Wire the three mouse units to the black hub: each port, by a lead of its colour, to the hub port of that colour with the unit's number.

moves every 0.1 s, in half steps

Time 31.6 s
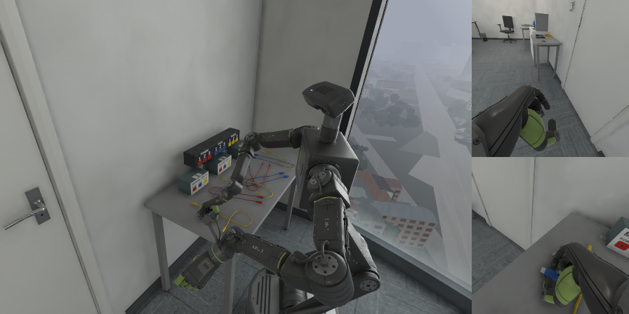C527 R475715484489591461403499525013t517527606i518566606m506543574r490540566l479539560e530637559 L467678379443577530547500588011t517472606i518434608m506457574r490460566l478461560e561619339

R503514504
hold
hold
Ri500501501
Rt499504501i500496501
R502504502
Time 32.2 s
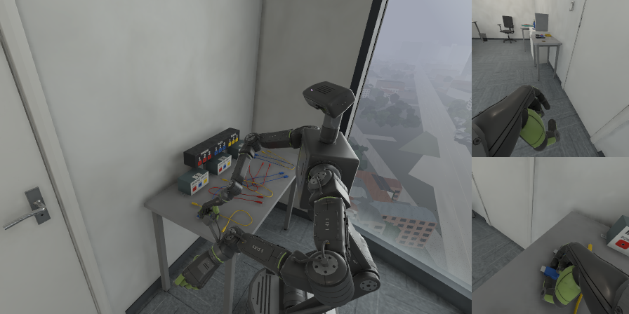C527 R475716484489591461403499525011t518528606i517565607m506543574r490540566l479539560e530637559 L467678379443577530547500588011t517472606i518434608m506457574r490460566l478461560e561619339

hold
R502504502t500503500i501495500
Ri501495500
hold
R504502501t499499500i500499500
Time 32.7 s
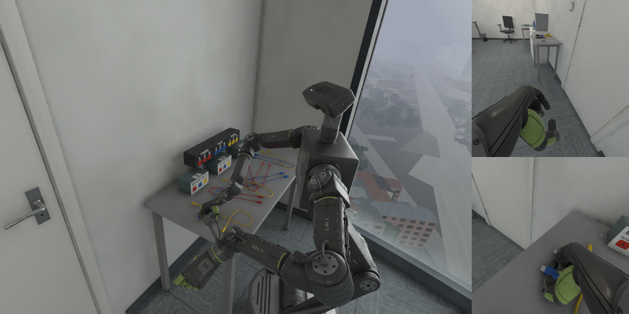C527 R475716484489591461403499525006t518531606i519560608m506543574r490540566l479539560e530637559 L467678379444577530547500588011t517472606i518434608m506457574r490460566l478461560e561619339

R504498501t499503499i500497498m500500498r500500498l500500498
R505492503t500506498i501494497m500500497r500500497l501500497
R505474505498502500500t500507497i501493496m500500497
R505452507496504503500t501505498i501494498m500500497r500500497l501501497
R504430514492510503500t500503499i500496499m500500497r500500497
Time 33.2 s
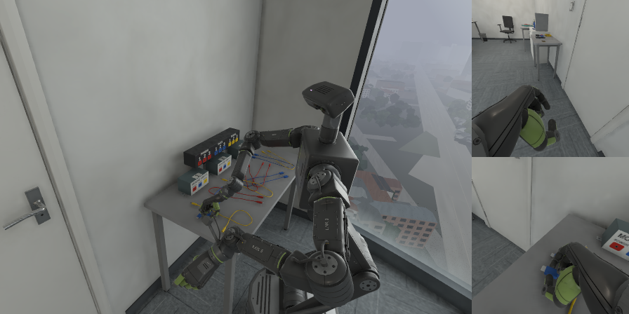C527 R475709485487591460404499528005t518532606i518560608m506543570r490540563l479539556e531634561 L467678379444577530547500588011t517472606i518434608m506457574r490460566l478461560e561619339

R501418522488518504500m500500497l500500498
R502434530490528503500m500500497r500500497l500500498
R503460534496534503500t500503498i501494497m500500497l500500498
R503478534498536500500t500504498m500500497r500501497l500501498
R503488534500536500500t500505497i501493496m500500497l500501498
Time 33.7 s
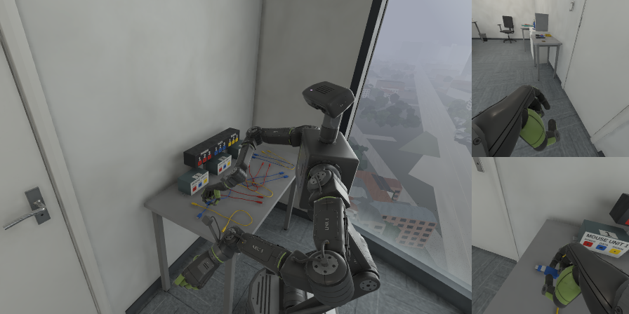C527 R474697493474588460416499554004t518532606i518560608m506544566r490540559l479540553e533631567 L467678379444577530547500588011t517472606i518434608m506457574r490460566l478461560e561619339

R505496534502534500500t500504498i501494497r500501498l500501498
R504498532502534500500t500503498m500501498
R504498532502536498500t500502499i501495498r499501499l500501499e492504487
R505500534502536498500m500501500r499502499
R503500534502536500500
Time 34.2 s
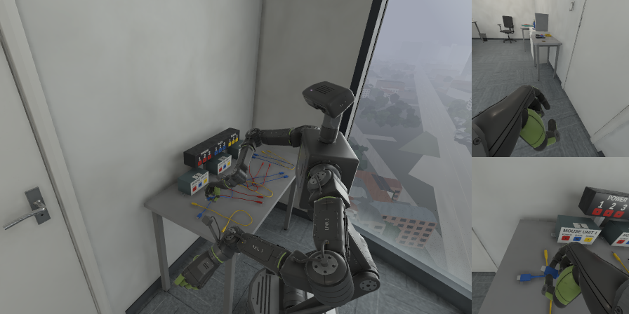C527 R474697503463589472438499579005t518532606i518560608m506545564r490542557l478542551e532633565 L467678379444577530547500588011t517472606i518434608m506457574r490460566l478461560e561619339

R502502532500536498500r500501500l500500501
R502500532500536498500
R502500532502536498500
R504500532502534498500e490498485
R502500532500534498500e486486486
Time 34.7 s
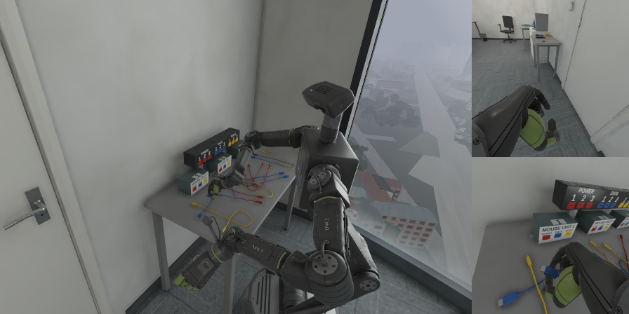C527 R474697512458589486468500595005t518532606i518560608m506545564r490543557l478541552e531635562 L467678379444577530547500588011t517472606i518434608m506457574r490460566l478461560e561619339

R501500534500536500500e483482482
R502500532502536498500e483482482
R502500532502536498500e486482484
R503498534500536498500e488484486
R502498532500536498500e490490485
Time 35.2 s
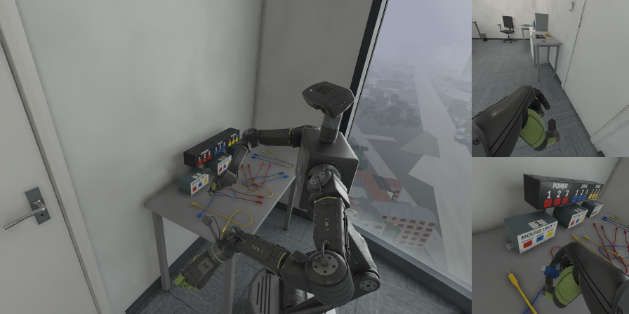C527 R474698521457590501502500600005t518532606i518560608m506545564r490543557l478541552e527630558 L467678379443577530547500588011t517472606i518434608m506457574r490460566l478461560e561619339

R501500534500536498500e490494483
R501502534500534498500e490490485
R501502534500534498500
R499504536500536498500
R496508541500536498500
